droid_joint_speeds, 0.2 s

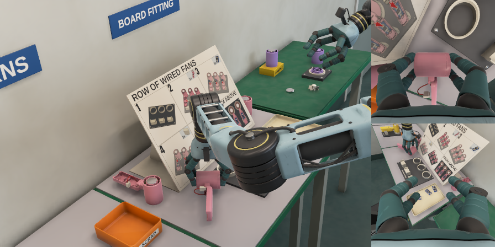R joints -18 30 45 144 -89 88 -128, 368 -263 258, 58 63 -52, 79 -60 16, 57, tips 19 -36 131, 19 36 131, -19 36 131, -19 -36 131. L joints 72 38 -84 86 -104 81 -105, 522 165 47, 3 -4 -100, -90 -44 -1, 59, tips 19 36 131, 19 -39 131, -19 -39 131, -19 36 131. Torso joints 693. Base. Camera 62 960 752, 47 -72 -50, -86 -51 -8

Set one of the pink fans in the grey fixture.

[0.00, 0.00, 0.00, 0.00, 0.00, 0.00, 0.00, 0.49, 0.000, 0.000, 0.000, 0.000, 0.000, 0.000, 0.000, 0.000, 0.000, 0.000, 0.000, 0.000, 0.02, 0.50, 0.05, 0.84, 0.02, 0.14, 0.54, 0.61, 0.000, 0.000, 0.000, 0.000, 0.000, 0.000, 0.000, 0.000, 0.000, 0.000, 0.000, 0.000, 0.000, 0.000, 0.000, 0.00]
